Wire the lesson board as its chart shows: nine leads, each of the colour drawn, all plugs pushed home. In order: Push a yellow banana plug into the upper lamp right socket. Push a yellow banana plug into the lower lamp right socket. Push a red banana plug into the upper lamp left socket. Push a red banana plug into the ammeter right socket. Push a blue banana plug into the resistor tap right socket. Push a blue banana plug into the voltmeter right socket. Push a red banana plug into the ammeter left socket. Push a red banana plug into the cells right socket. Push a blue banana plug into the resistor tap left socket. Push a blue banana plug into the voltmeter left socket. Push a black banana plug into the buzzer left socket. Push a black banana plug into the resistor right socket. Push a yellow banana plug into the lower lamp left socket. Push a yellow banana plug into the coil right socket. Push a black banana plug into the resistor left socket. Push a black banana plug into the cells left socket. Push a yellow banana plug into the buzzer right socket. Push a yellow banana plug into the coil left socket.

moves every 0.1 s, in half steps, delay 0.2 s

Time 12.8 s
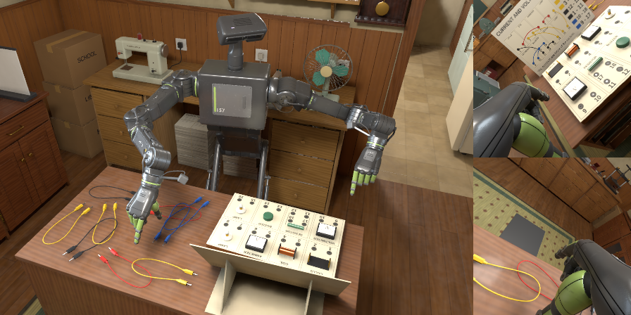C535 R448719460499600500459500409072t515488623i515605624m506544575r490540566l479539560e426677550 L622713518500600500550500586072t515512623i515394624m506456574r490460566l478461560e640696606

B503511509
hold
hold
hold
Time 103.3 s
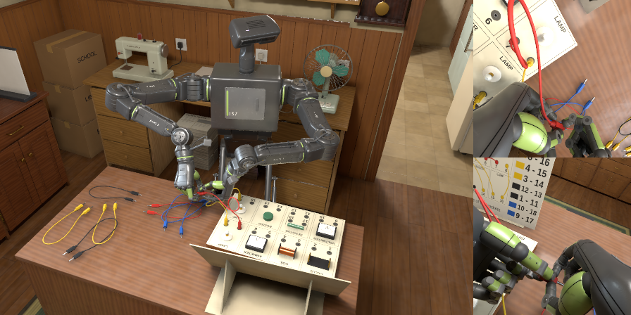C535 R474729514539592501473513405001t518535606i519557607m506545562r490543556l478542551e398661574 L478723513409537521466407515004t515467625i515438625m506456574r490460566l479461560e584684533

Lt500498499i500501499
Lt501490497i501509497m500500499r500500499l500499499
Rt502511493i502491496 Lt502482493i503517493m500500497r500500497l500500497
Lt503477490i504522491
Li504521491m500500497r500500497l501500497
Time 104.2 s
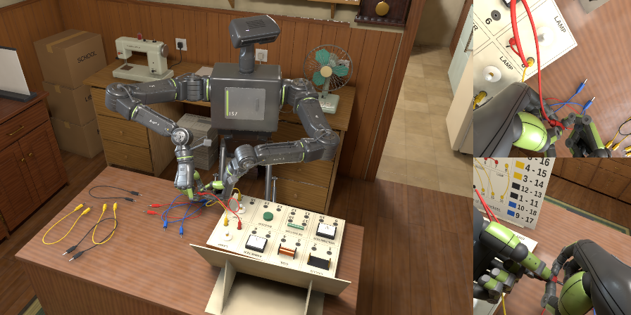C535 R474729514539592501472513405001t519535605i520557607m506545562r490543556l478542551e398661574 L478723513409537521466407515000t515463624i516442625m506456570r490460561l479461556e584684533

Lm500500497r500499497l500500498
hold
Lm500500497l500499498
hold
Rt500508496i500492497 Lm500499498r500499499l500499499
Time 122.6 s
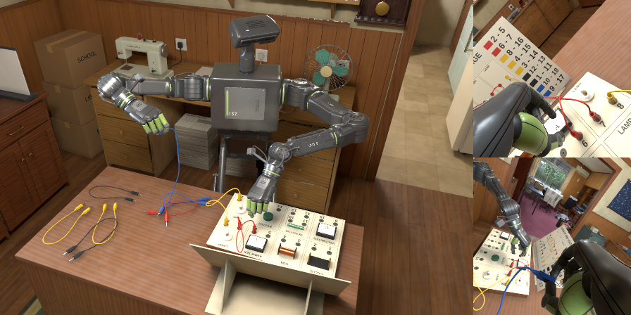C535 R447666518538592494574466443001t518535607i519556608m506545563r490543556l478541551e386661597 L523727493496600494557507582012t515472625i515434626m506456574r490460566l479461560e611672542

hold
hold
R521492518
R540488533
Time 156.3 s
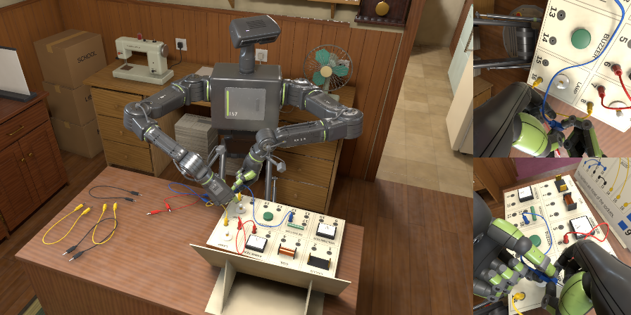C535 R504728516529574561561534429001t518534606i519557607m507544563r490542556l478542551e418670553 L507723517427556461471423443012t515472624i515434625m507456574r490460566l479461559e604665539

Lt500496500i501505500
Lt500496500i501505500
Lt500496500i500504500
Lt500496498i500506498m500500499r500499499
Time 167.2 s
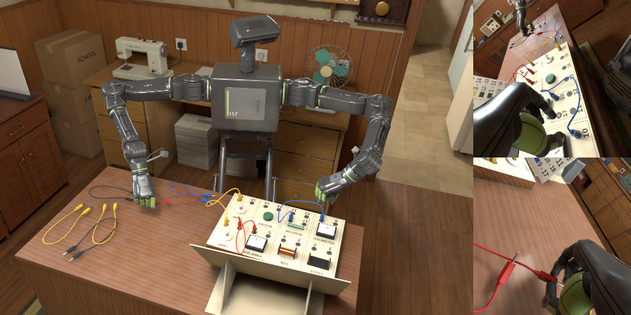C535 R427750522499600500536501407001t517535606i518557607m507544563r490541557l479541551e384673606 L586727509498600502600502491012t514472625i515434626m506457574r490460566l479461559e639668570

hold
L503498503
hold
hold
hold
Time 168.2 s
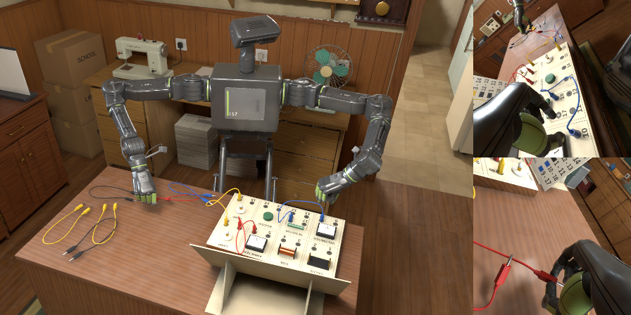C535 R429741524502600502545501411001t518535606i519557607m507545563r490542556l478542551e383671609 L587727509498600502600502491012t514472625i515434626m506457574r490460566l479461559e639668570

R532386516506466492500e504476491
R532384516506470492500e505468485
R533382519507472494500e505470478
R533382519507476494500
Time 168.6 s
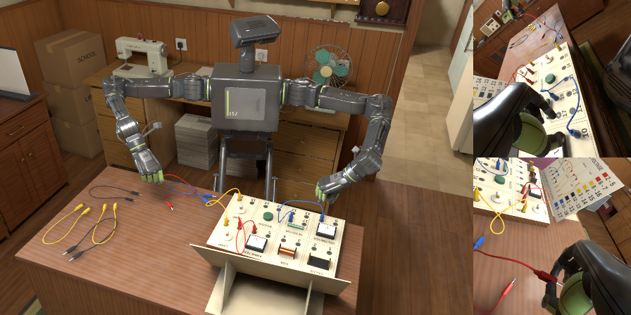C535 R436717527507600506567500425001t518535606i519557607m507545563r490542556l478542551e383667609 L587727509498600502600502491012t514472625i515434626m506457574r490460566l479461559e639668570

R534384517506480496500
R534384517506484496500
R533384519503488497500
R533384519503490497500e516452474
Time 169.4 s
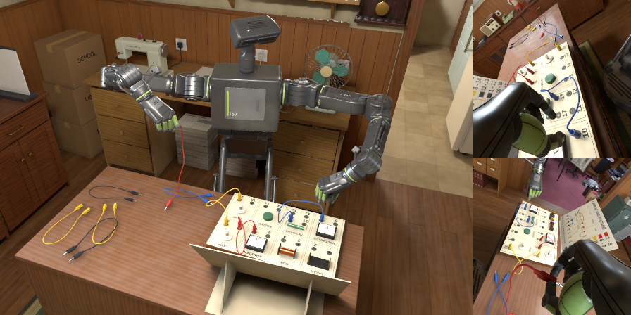C535 R451666535509599514583501444000t518536606i518557608m507545563r490542556l478542551e389649597 L587727509498600502600502491012t514472625i515434626m506457574r490460566l479461559e639668570

R517438512
R508466508
hold
R499498502
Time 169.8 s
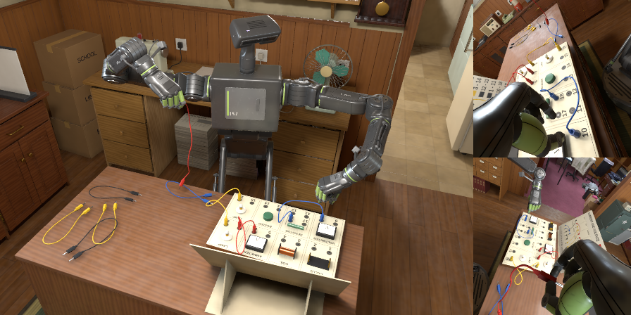C535 R456650538509599514583500444000t518535606i518557608m507545563r490543556l478542551e392643594 L587727509498600502600502491012t514472625i515434626m506457574r490460566l479461559e639668570

hold
hold
hold
hold
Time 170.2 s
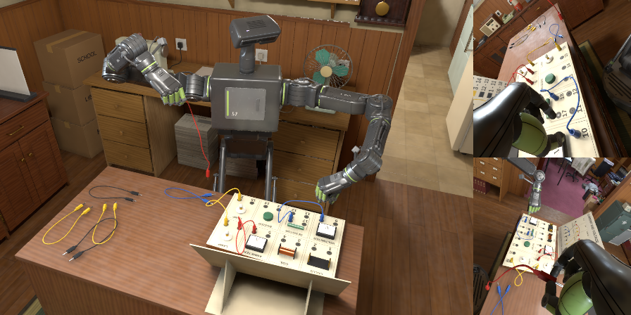C535 R456650538510599514583500444000t518535606i518557608m507545563r490543556l478542551e393643594 L587727509498600502600502491012t514472625i515434626m506457574r490460566l479461559e639668570

hold
hold
hold
hold
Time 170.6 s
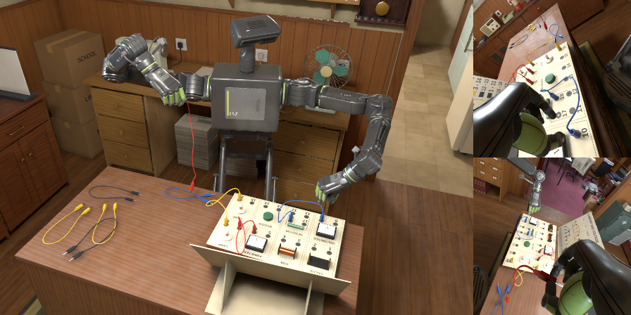C535 R456650538509599514583500444000t518535606i518557608m507545563r490543556l478542551e393643594 L587727509498600502600502491012t514472625i515434626m506457574r490460566l479461559e639668570

hold
hold
hold
hold
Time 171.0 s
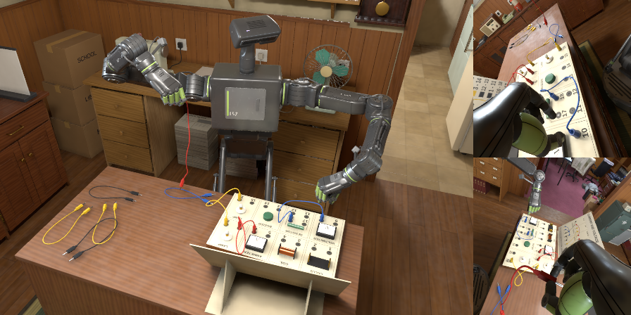C535 R456650538509599514583500444000t518535606i518557608m507545563r490543556l478542551e393643594 L587727509498600502600502491012t514472625i515434626m506457574r490460566l479461559e639668570

hold
Rt500510495i502488491
hold
hold
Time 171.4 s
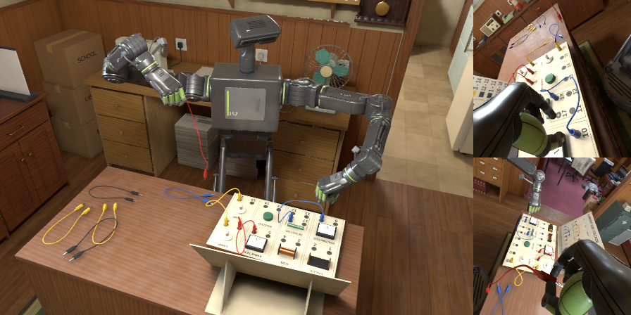C535 R456650538509599514583500444000t518535606i519557608m507545563r490543556l478542551e393643594 L587727509498600502600502491012t514472625i515434626m506457574r490460566l479461559e639668570

hold
Rt503511494i496490494
hold
hold
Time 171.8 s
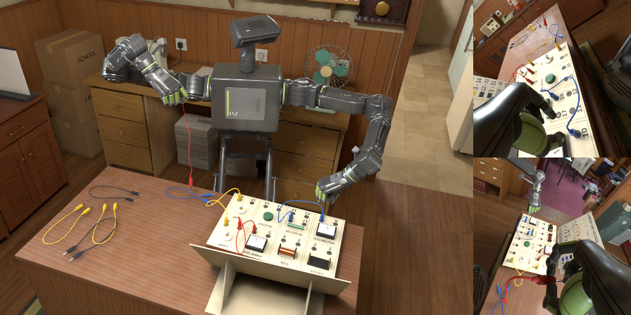C535 R456650538510599514583500444000t516535607i525555606m507545563r490543556l478542551e393643594 L587727509498600502600502491012t514472625i515434626m506457574r490460566l479461559e639668570

hold
hold
hold
hold
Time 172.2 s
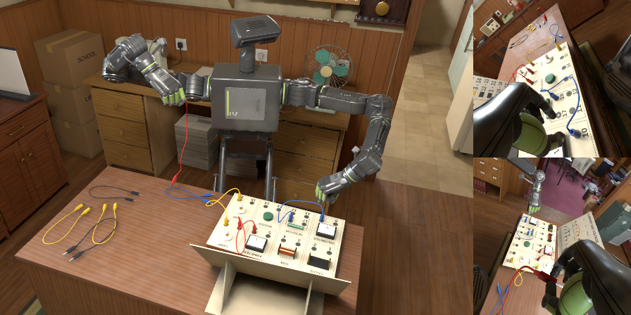C535 R456650538509599514583500444001t518535606i519556608m507545563r490543556l478542551e393643594 L587727509498600502600502491012t514472625i515434626m506457574r490460566l479461559e639668570

hold
hold
hold
hold
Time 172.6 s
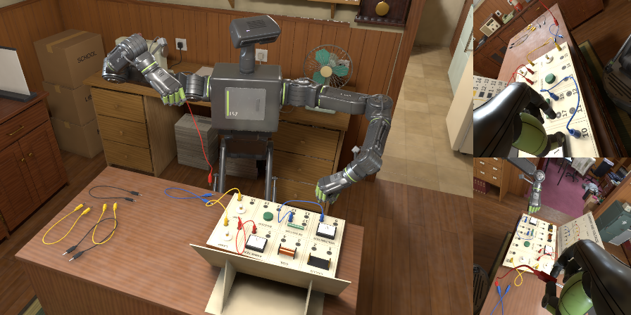C535 R456650538509599514583500444001t518535606i519556608m507545563r490543556l478542551e393643594 L587727509498600502600502491012t514472625i515434626m506457574r490460566l479461559e639668570

hold
hold
hold
hold
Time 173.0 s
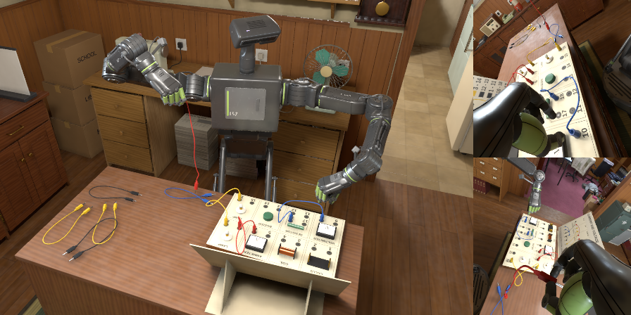C535 R456650538509599514583500444001t518535606i519556608m507545563r490543556l478542551e393643594 L587727509498600502600502491012t514472625i515434626m506457574r490460566l479461559e639668570

hold
hold
hold
hold
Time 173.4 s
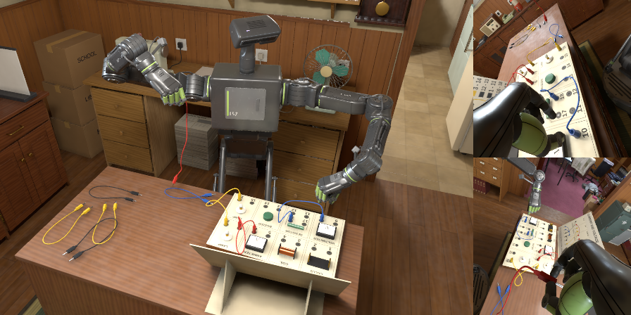C535 R456650538509599514583500444001t518535606i519556608m507545563r490543556l478542551e393643594 L587727509498600502600502491012t514472625i515434626m506457574r490460566l479461559e639668570

hold
hold
hold
hold
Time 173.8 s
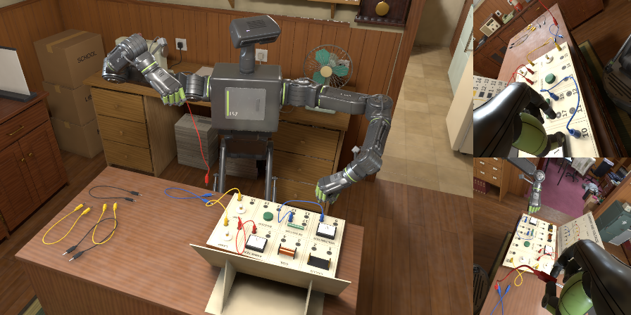C535 R456650538509599514583500444001t518535606i519556608m507545563r490543556l478542551e393643594 L587727509498600502600502491012t514472625i515434626m506457574r490460566l479461559e639668570

hold
hold
hold
hold
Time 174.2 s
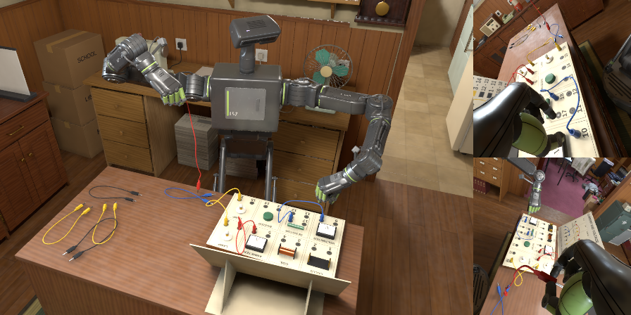C535 R456650538509599514583500444001t518535606i519556608m507545563r490543556l478542551e393643594 L587727509498600502600502491012t514472625i515434626m506457574r490460566l479461559e639668570

hold
hold
hold
hold
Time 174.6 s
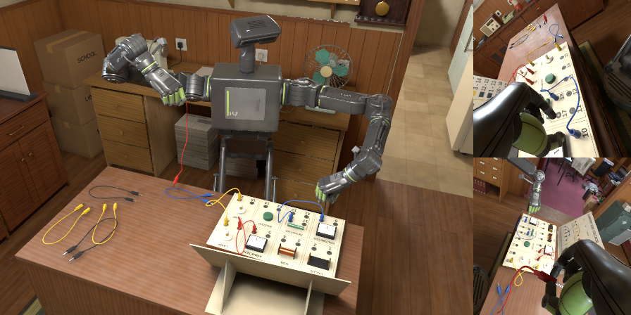C535 R456650538509599514583500444001t518535606i519556608m507545563r490543556l478542551e393643594 L587727509498600502600502491012t514472625i515434626m506457574r490460566l479461559e639668570

hold
hold
hold
hold
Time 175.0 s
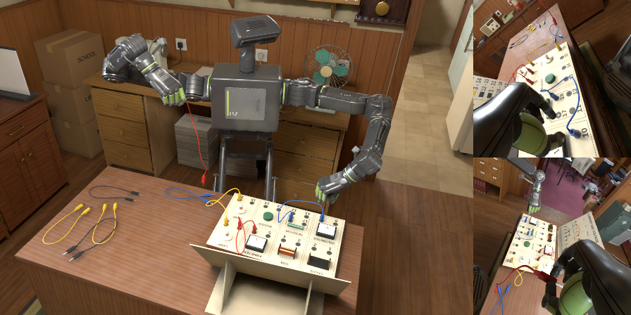C535 R456650538509599514583500444001t518535606i519556608m507545563r490543556l478542551e393643594 L587727509498600502600502491012t514472625i515434626m506457574r490460566l479461559e639668570

hold
hold
hold
hold
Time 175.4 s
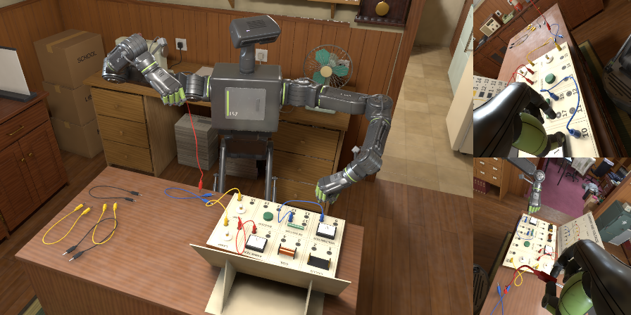C535 R456650538509599514583500444001t518535606i519556608m507545563r490543556l478542551e393643594 L587727509498600502600502491012t514472625i515434626m506457574r490460566l479461559e639668570

hold
hold
hold
hold
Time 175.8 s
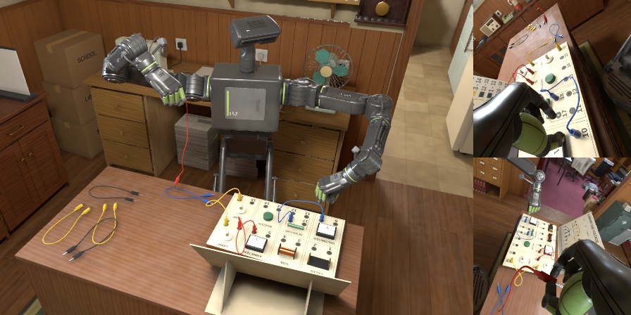C535 R456650538509599514583500444001t518535606i519556608m507545563r490543556l478542551e393643594 L587727509498600502600502491012t514472625i515434626m506457574r490460566l479461559e639668570

hold
hold
Rt502510495i503488491
hold
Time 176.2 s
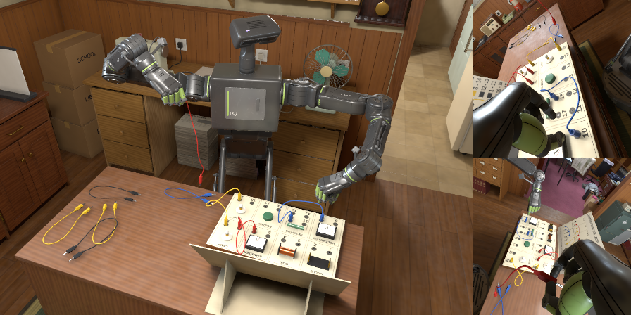C535 R456650538509599514583500444001t518535606i519556608m507545563r490543556l478542551e393643594 L587727509498600502600502491012t514472625i515434626m506457574r490460566l479461559e639668570

hold
hold
hold
hold
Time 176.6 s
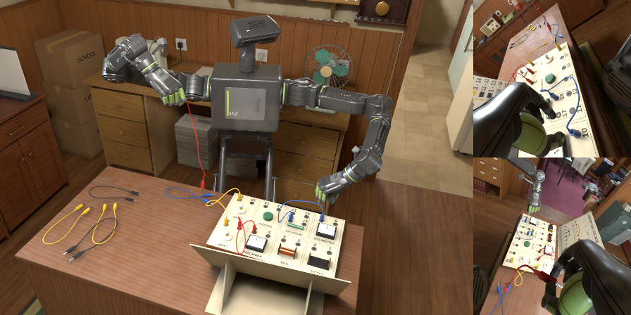C535 R456650538509599514583500444001t518535606i519556607m507545563r490543556l478542551e393643594 L587727509498600502600502491012t514472625i515434626m506457574r490460566l479461559e639668570

hold
hold
hold
hold
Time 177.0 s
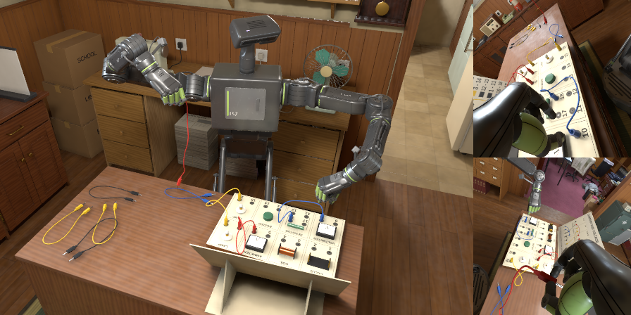C535 R456650538509599514583500444001t518535606i519556607m507545563r490543556l478542551e393643594 L587727509498600502600502491012t514472625i515434626m506457574r490460566l479461559e639668570

hold
hold
hold
hold
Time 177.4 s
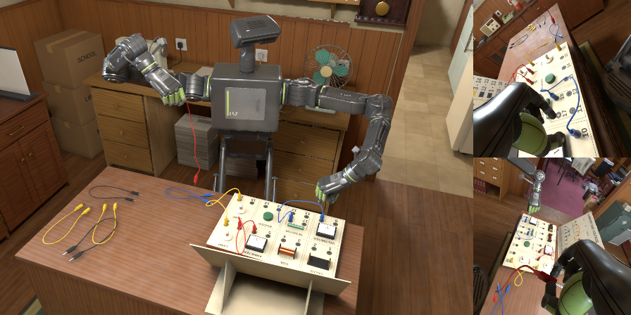C535 R456650538509599514583500444001t518535606i519556607m507545563r490543556l478542551e393643594 L587727509498600502600502491012t514472625i515434626m506457574r490460566l479461559e639668570

hold
hold
hold
hold
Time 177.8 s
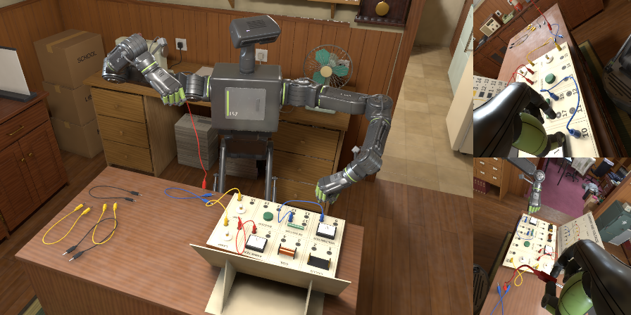C535 R456650538509599514583500444001t518535606i519556607m507545563r490543556l478542551e393643594 L587727509498600502600502491012t514472625i515434626m506457574r490460566l479461559e639668570

hold
hold
hold
hold
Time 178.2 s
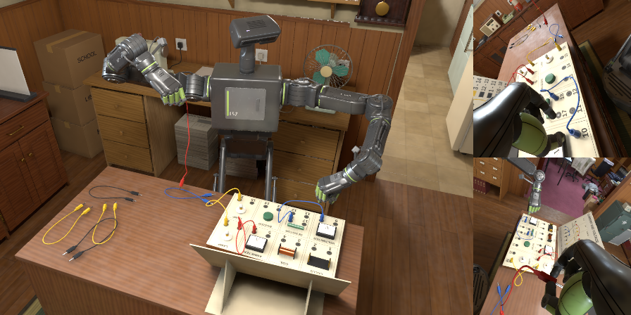C535 R456650538509599514583500444001t518535606i519556607m507545563r490543556l478542551e393643594 L587727509498600502600502491012t514472625i515434626m506457574r490460566l479461559e639668570

R492498499500504500500 L482494505498514495500
R483500493503508499500 L463492510494530489500
R474502484505512498500 L446490514490542483500
R464502478505514498500 L434488517485552478500
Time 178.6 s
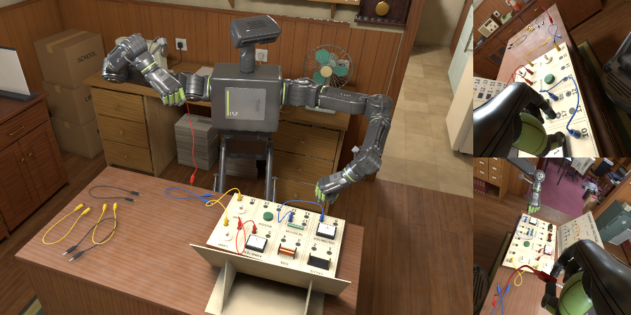C535 R455650538510598514581500442001t518535606i519556607m507545563r490543556l478542551e392643594 L584727510501600501599499484012t514472625i515434626m506457574r490460566l479461559e637667567

R456500472505520498500 L428488521484558478500e456468450
R446502468506526496500 L427488523484560478500
R438506462509530495500e498502504 L428486521481562479500
R431510457511532496500 L428488521478562482500
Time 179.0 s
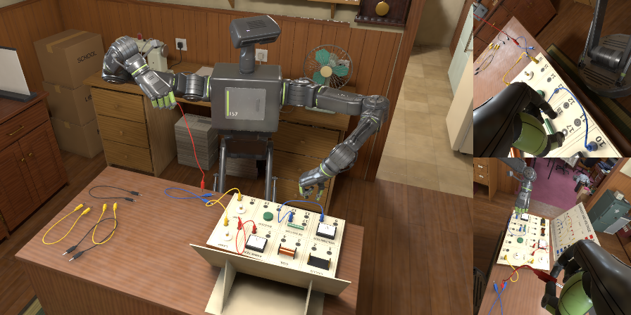C535 R446650532514598517573502432001t518535606i519556607m507545563r490543556l478542551e392644594 L571725512515598486583480448012t514472625i515434626m506457574r490460566l479461559e628661557

R432512455510534498500 L430488522476560485500
R435518454510536498500 L431488522474560489500
R439526456511534496500 L433488523474562491500e453472473
R443530460509532495500 L434490521472562494500
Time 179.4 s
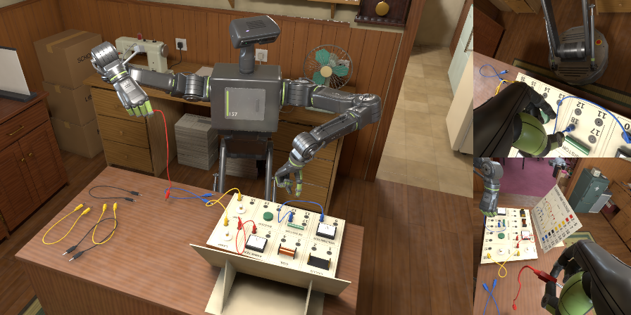C535 R432653522522595521554506416001t518535606i519556607m507545563r490543556l478542551e392645593 L554722516516591462547459422012t514472625i515434626m506457574r490460566l479461559e617656548

R454538465508528497500 L437490520470560498500
R466542472505524498500 L437490520471560502500
R485548480504518500500e494512504 L439490519472562505500
R503554488504514500500e492514509 L439490519473562508500
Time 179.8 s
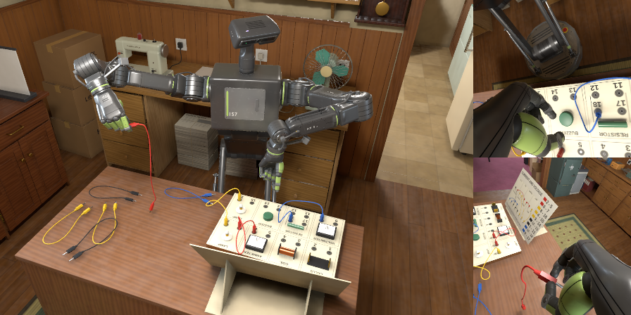C535 R420661512530593521533511406001t518535606i519556607m507545563r490543556l478542551e392648592 L539720519496579439507439421012t514472625i515434626m506457574r490460566l479461559e609652544

R523558497503510499500e489520510 L440490518473560512500
R536564503500506500500e487526514 L438492517474562515500
R551568509500504500500e488526519 L439492515477562518500
R562570514e490522513 L440490513480560522500
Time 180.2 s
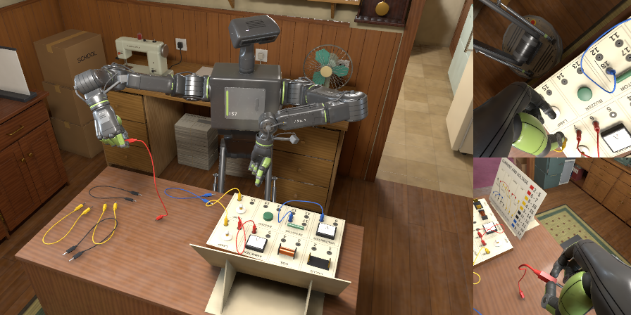C535 R421674510533592521524513404001t518535606i519556607m507545563r490543556l478542551e389652594 L523718523460564434478423440012t514472625i515434626m506457574r490460566l479461559e605652542

R572570516 L441490511482560522500
R575574517 L440492509483562523500
R582574518 L442498508483556523500e502532494
R586574518 L447506507487546520500e495528491
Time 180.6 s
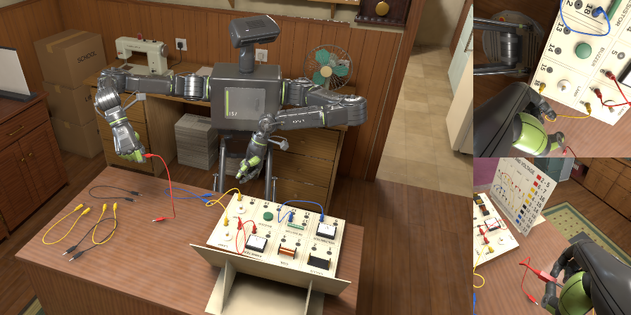C535 R435690513533592521523513404001t518535606i519556607m507545563r490543556l478542551e387657596 L508715526425546453468412466012t514472625i515434626m506457574r490460566l479461559e606658541

R588574519t501510496 L459522504493530512500
R585572520 L473534501496512505500
R579566519e511498470 L488524502
R573560518 L497506501500500500500
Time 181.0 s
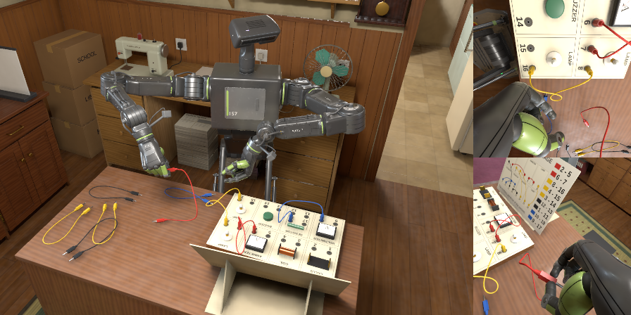C535 R454708516534592521523514404001t518535606i519556607m507545563r490543556l478542551e389659592 L496718527409533474471406482012t514472625i515434626m506457574r490460566l479461559e603664538

R563552515
R555548513
R547540512
R537532510
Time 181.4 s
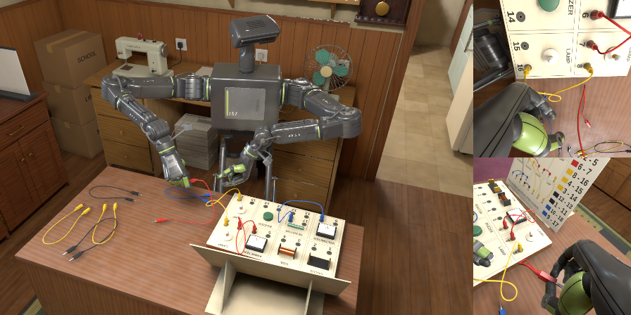C535 R469721520534592521523514404001t518535606i519556607m507545563r490543556l478542551e392659584 L495720527409533475471406482012t514472625i515434626m506457574r490460566l479461559e602664538

R530526506
R524520506
R517512505
R509504504
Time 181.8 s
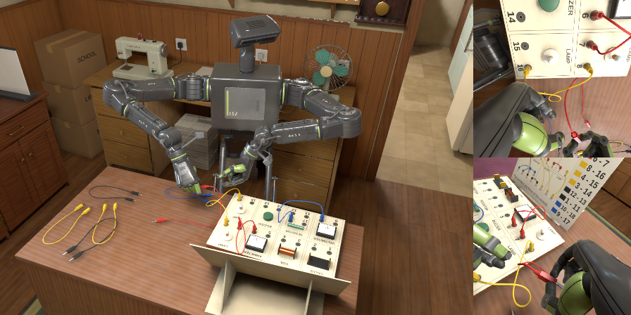C535 R476728521534592521523513404001t518535606i519556607m507545563r490543556l478542551e395660578 L495720527409533475471406482012t514472625i515434626m506457574r490460566l479461559e602664538

R506500502
hold
hold
hold
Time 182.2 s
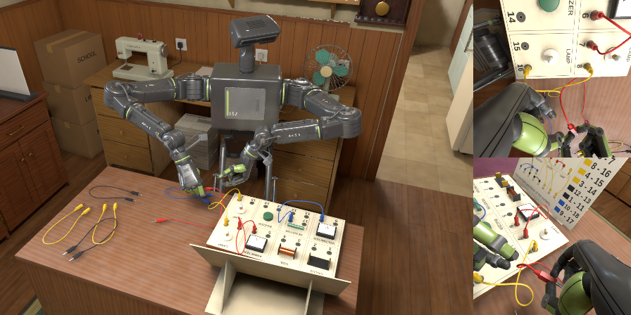C535 R478730522534592521523513404001t518535606i519556607m507545563r490543556l478542551e395660577 L495720527409533475471406482012t514472625i515434626m506457574r490460566l479461559e602664538

hold
hold
L504498502
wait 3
L502508496499508513500
L500518491499514523500
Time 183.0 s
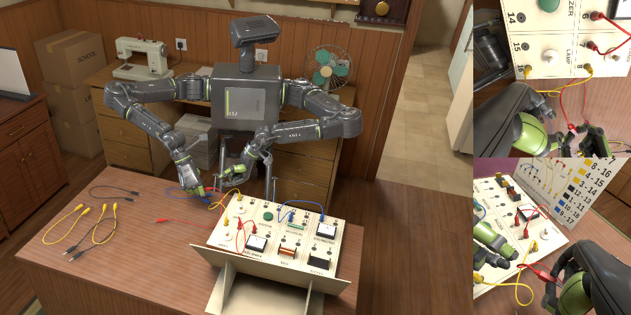C535 R478730522534592521523513404001t518535606i519556607m507545563r490543556l478542551e395660577 L495720527409533475471406482012t514472625i515434626m506457574r490460566l479461559e603664538

L494524489498516525500
L481522489497514523500
L463516490498508514500
R499498502 L449510491
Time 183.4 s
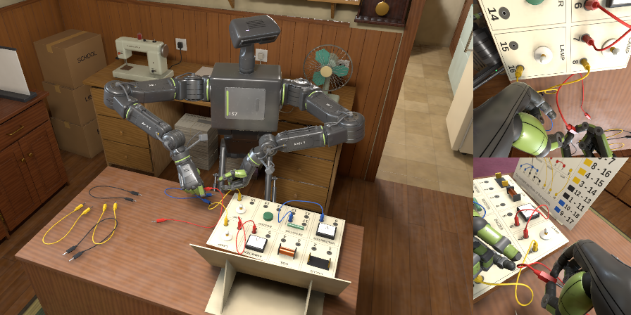C535 R478730521534592521523513404001t518535606i519556607m507545563r490543556l478542551e395660577 L493724525403518484484402486012t514472625i515434626m506457574r490460566l479461559e607674540

L453506493
L466502494
L485500495
hold
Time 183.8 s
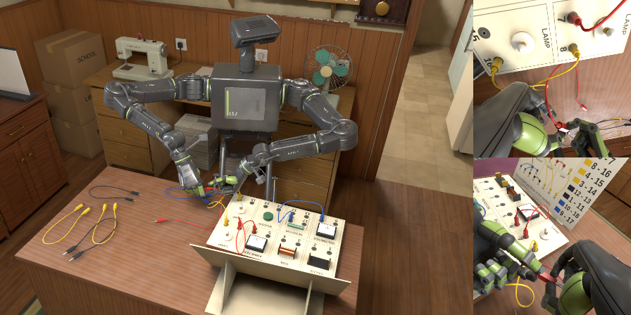C535 R478730521534592521523513404001t518535606i519556607m507545563r490543556l478542551e395660577 L483726523402514486488402486012t514472625i515434626m506457574r490460566l479461559e598676536

hold
Lt501494500i501506500
hold
Lt500494500i500506500
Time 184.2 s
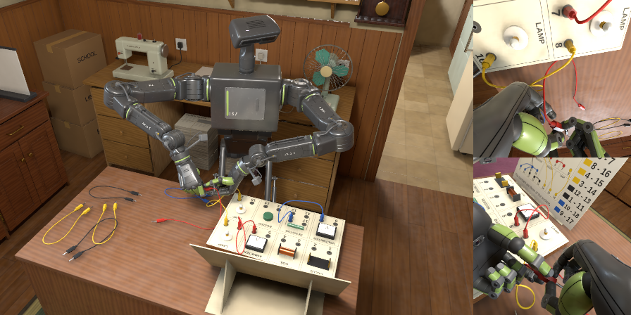C535 R478730521534592521523513404001t518535606i519556607m507545563r490543556l478542551e395660577 L482726522402514486488402486012t514472625i515435626m506457574r490460566l479461559e597677536

Lt500495500i500506500
Lt500495500i501506500
Lt500495498i501506498
Lt501485495i502515495m500500498r500500498l500500498
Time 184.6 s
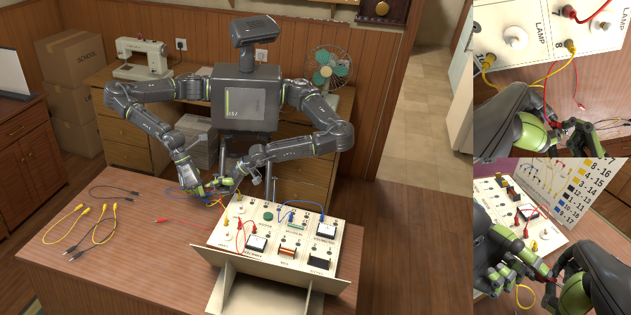C535 R478730521534592521523513404001t518535606i519556607m507545563r490543556l478542551e395660577 L482726522402514486488402486002t515466625i516441626m506457574r490460566l479461559e597677536

Lt502476491i504523490m501500497r500500497
Lt503474490i505526489m501500497r500500497l500500497
Lm500500497r500500497
Lm500500497r500500497l501499498
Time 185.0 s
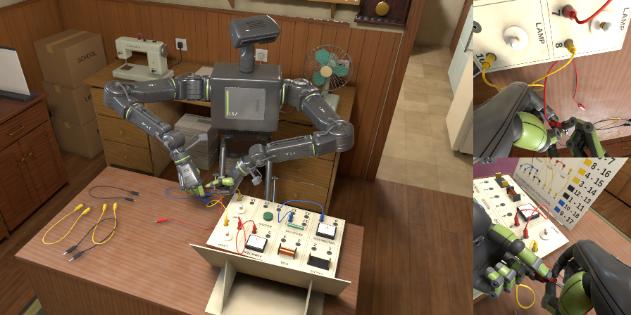C535 R478730521534592521523513404001t518535606i519556607m507545563r490543556l478542551e395660577 L482726522402514486488402486000t515464625i516443626m506457572r490460564l479461558e597677536

Lm500500497r500500497l501499498
hold
Lm500500497r500499497l500500498
hold
Lm500500497r500499498l500500498
hold
Rt500508497i502491493 Lm500499497r499499498l500499498
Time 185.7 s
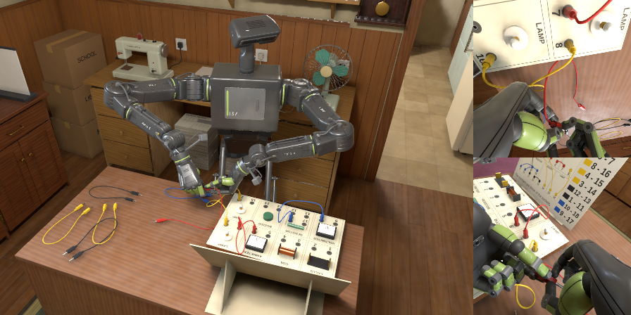C535 R478730521534592521523513404001t518535606i519556607m507545563r490543556l478542551e395660577 L482727522402514486488402486000t515464625i516443626m507456565r490459558l479460553e597677536

Rt500503499i501497498
Rt500499500i500501500
Rt500496501i499503500 Lr500498499l500499500
Rt500494501i499505500
Rt500492501i499509500m500499505r500500503l500498504
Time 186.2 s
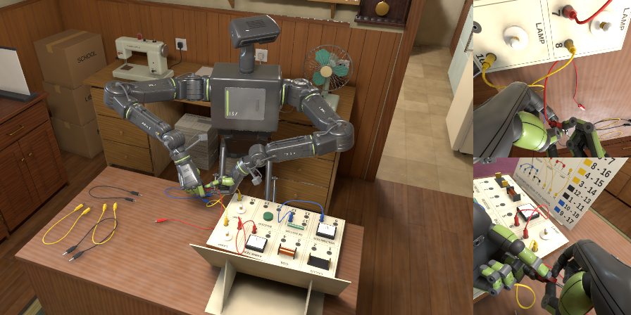C535 R478730521534592521523513404003t518533607i518558607m507545563r490543556l478542551e395660577 L482727522402514486488402486000t515464625i516443626m507455563r490458556l478459551e597677536

Rt500496499m500498507r500499504l500499503
Rt500500499m500499507r500498507l501498505
Rm499500506l500500503
Rr500501503l500500503
